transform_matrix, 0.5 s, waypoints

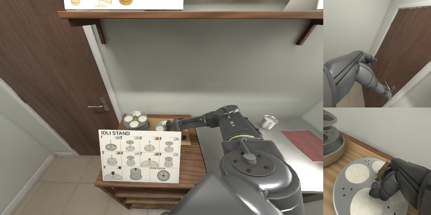R 544 -391 924, 21 29 -93, 81 -59 0, 9, tips 15 23 90, 15 54 91, 6 37 57, -8 34 51, -17 33 46. L 496 149 1523, 73 -56 -39, -62 -78 -3, 81, tips 13 10 103, 18 -89 104, 3 -89 105, -11 -90 102, -24 -88 86. Base. Head -35 40. Camera 121 -49 1606, 62 -44 -65, -58 -82 0
right matrix: 0.553 0.806 0.212 0.544 0.753 -0.592 0.288 -0.391 0.358 0.000 -0.934 0.924; gripper: 0.009; thumb: 0.015 0.023 0.090; index: 0.015 0.054 0.091; middle: 0.006 0.037 0.057; ring: -0.008 0.034 0.051; little: -0.017 0.033 0.046
left matrix: 0.288 -0.625 0.726 0.496 -0.270 -0.780 -0.564 0.149 0.919 -0.033 -0.394 1.523; gripper: 0.081; thumb: 0.013 0.010 0.103; index: 0.018 -0.089 0.104; middle: 0.003 -0.089 0.105; ring: -0.011 -0.090 0.102; little: -0.024 -0.088 0.086
base: 0.000 0.000 0.000
head: -0.615 0.701

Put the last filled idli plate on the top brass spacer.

right matrix: 0.553 0.806 0.210 0.545 0.753 -0.591 0.289 -0.391 0.357 -0.001 -0.934 0.936; gripper: 0.000; thumb: 0.015 0.034 0.086; index: 0.018 0.040 0.085; middle: 0.006 0.038 0.053; ring: -0.008 0.035 0.048; little: -0.018 0.034 0.044
left matrix: 0.289 -0.625 0.725 0.498 -0.271 -0.780 -0.564 0.147 0.918 -0.034 -0.395 1.523
